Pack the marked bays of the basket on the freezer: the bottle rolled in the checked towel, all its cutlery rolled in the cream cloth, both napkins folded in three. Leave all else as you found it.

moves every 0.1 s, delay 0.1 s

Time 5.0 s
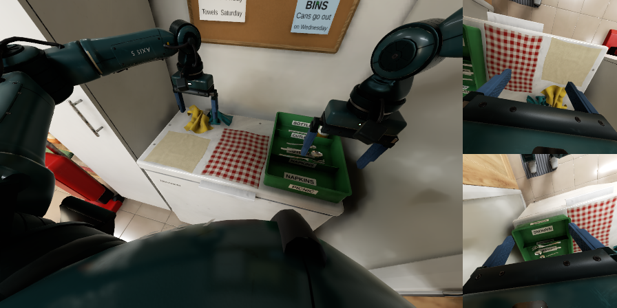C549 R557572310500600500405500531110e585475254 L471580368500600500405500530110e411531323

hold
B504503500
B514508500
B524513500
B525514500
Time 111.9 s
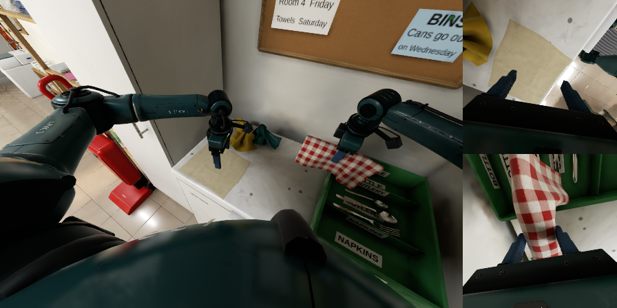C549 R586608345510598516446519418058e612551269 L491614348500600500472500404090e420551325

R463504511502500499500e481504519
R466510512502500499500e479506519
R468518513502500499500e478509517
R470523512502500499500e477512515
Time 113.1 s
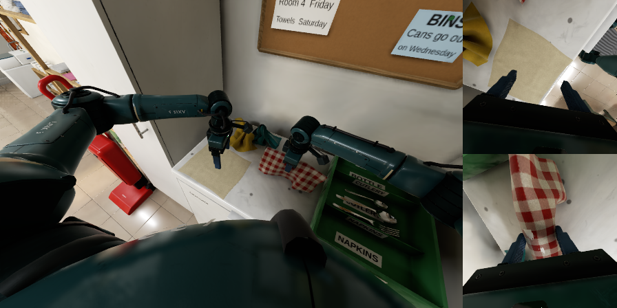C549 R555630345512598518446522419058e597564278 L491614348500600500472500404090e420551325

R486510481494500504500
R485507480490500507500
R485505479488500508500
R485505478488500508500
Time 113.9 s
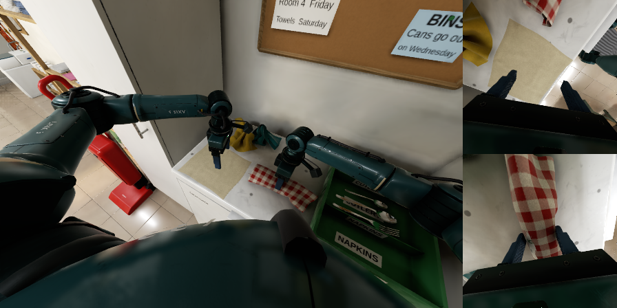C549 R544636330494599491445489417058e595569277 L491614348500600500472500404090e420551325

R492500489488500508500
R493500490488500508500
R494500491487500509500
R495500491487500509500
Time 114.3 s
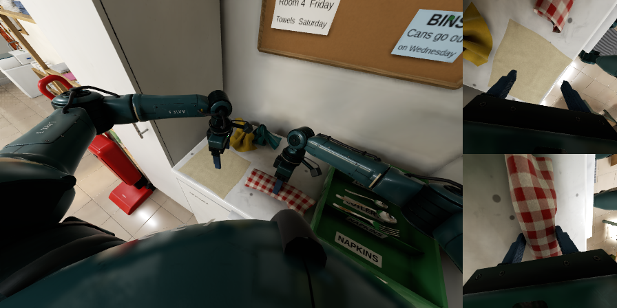C549 R542636325482595473448468421058e592571278 L491614348500600500472500404090e420551325

R494499492488500508500
R495498493488500508500
R496498494488500508500
R498498495488500508500
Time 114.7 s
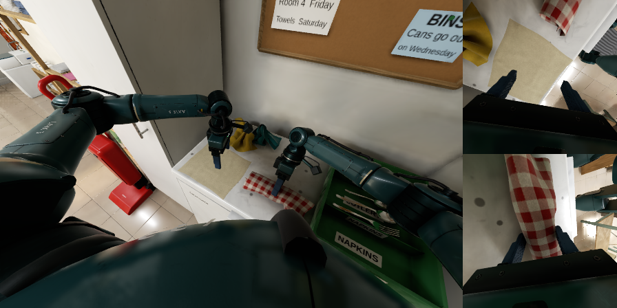C549 R539636322470584455454446430058e587573280 L491614348500600500472500404090e420551325

R498498498493500505500
hold
hold
R501499500499500500500
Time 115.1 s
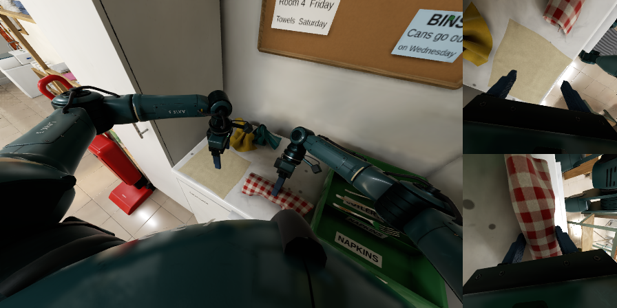C549 R539636321466580450456440433058e584573281 L491614348500600500472500404090e420551325

hold
hold
hold
hold
R500500500
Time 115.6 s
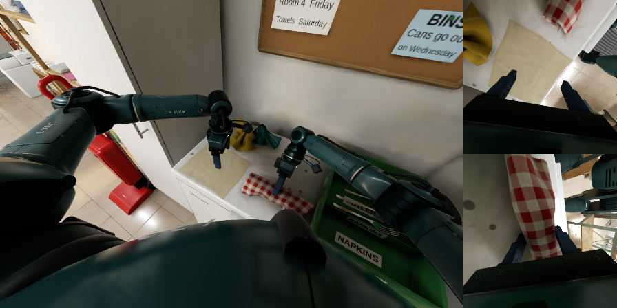C549 R539636322467579449456439434058e584573281 L491614348500600500472500404090e420551325

R500501500
R500502500
R500502500
R500502501
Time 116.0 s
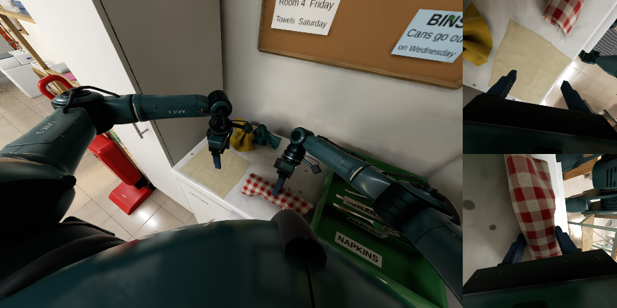C549 R539637322467579449456439434058e583574281 L491614348500600500472500404090e420551325

R501502501
R501502500
R501502500
R501502500
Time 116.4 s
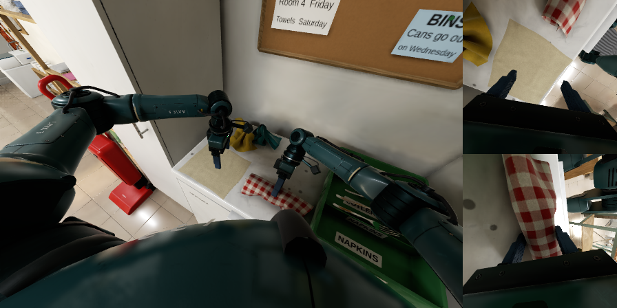C549 R539638322466579449457439434058e582574281 L491614348500600500472500404090e420551325

R500503501
R500499500500500500500
hold
hold
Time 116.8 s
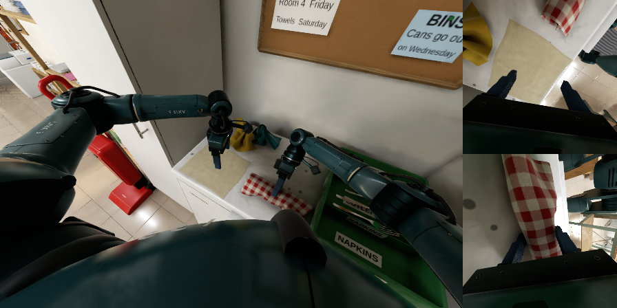C549 R539638322466579449457439433058e582574281 L491614348500600500472500404090e420551325

hold
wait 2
R500499500500500499510
R500500500501500498504
R501500501502500497507
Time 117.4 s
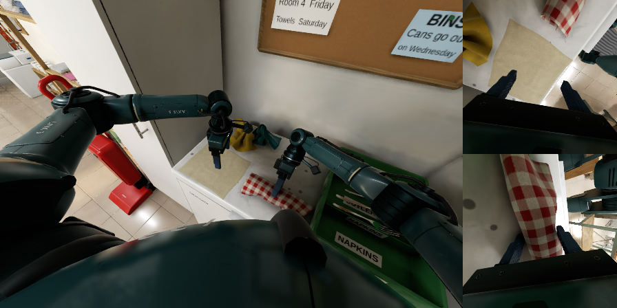C549 R539638322467580450456440433066e583574281 L491614348500600500472500404090e420551325

R502499501503500497500
R502497502504500497516
R501496503505500496500
R502495503507500495517
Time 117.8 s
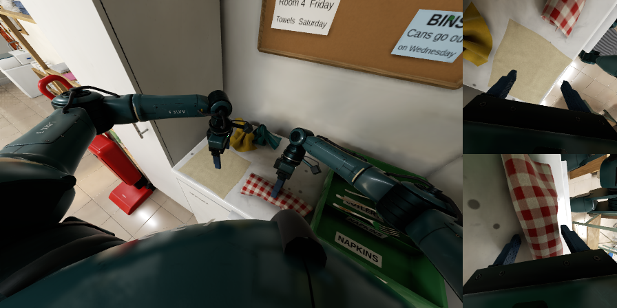C549 R540637323471584454453446430083e585573281 L491614348500600500472500404090e420551325

R502495502511500493500
R501495502515500491500
R500496501516500489500
R500498500516500489500
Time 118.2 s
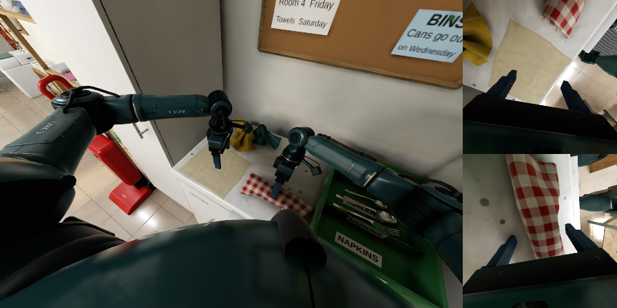C549 R540635323482594471448466422098e592571278 L491614348500600500472500404090e419551325

R500499500516500489500
R500500500516500489500
R499500500516499490500
R499500499516499490500e506495498
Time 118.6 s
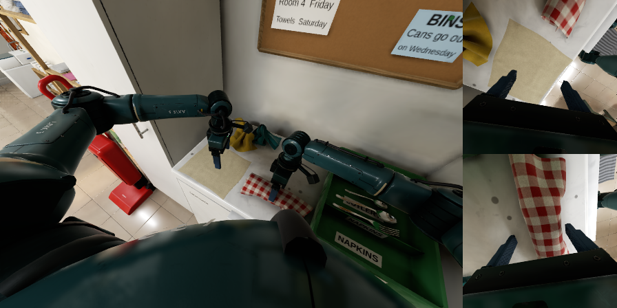C549 R540635323497600494445494417098e597570275 L491614348500600500472500404090e420551325

R499499499516500489500
R499500499516500489500
R499501499516500489500
R500501500516500490500
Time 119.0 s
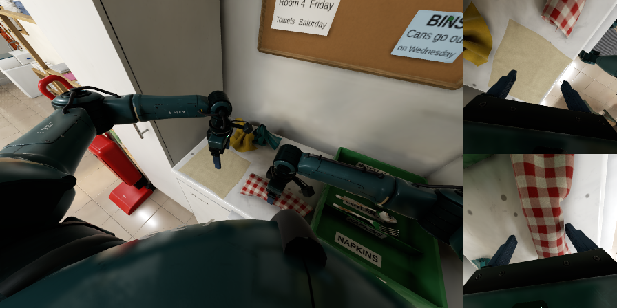C549 R540635322513598518447522418098e597570275 L491614348500600500472500404090e420551325

R500500500515500490500
R499500499513500491500
R499500499508500494500
R499500500503500498500
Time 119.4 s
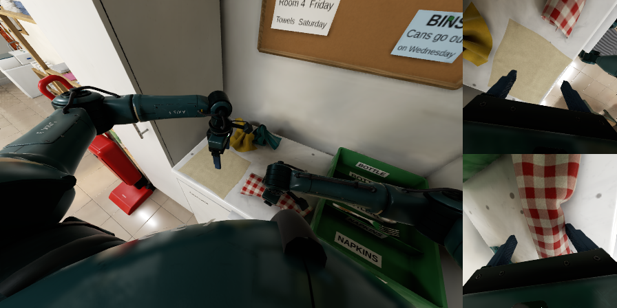C549 R540636322524590535451543424098e596571276 L491614348500600500472500404090e420551325

hold
hold
R498502495501500500496
R495503491503500499488
R496504493
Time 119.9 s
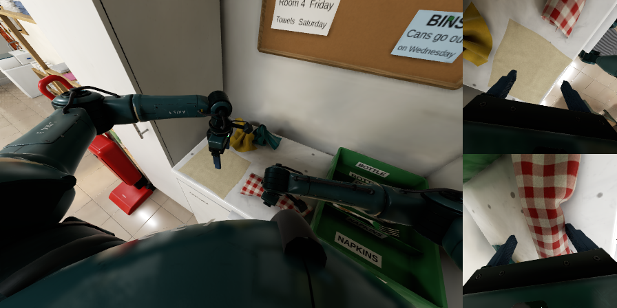C549 R539636321524590536451543425090e595572275 L491614348500600500472500404090e420551325

R499504498501500500491
R501505501
R501505501500500500491
R501504501
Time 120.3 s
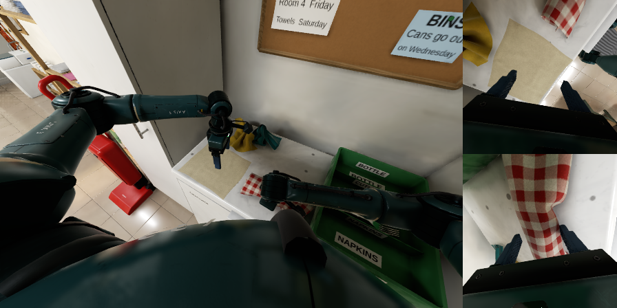C549 R538638320524589538451545426073e595573275 L491614348500600500472500404090e420551325

R501504501500499500489
R501503501
R500503500
R500502500
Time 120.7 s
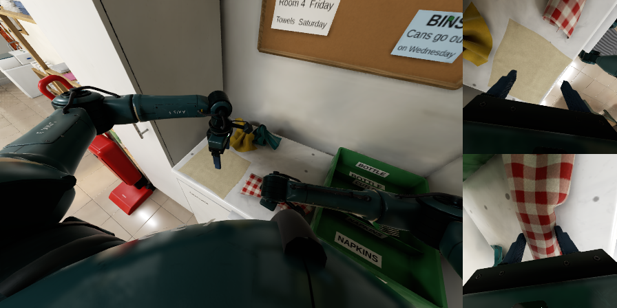C549 R539639321524589538451545425058e595574275 L491614348500600500472500404090e420551325

R500502500499500500490
R500501500499501500490
R500502500500501500490
R500502500500500500500
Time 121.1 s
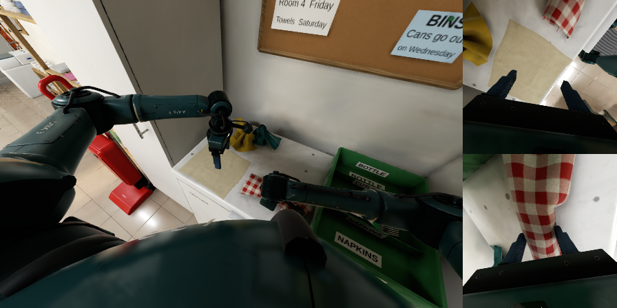C549 R539639321525589538451545425057e595574275 L491614348500600500472500404090e420551325

hold
hold
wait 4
R500500500495500503500
R501499501490500507500e506493501
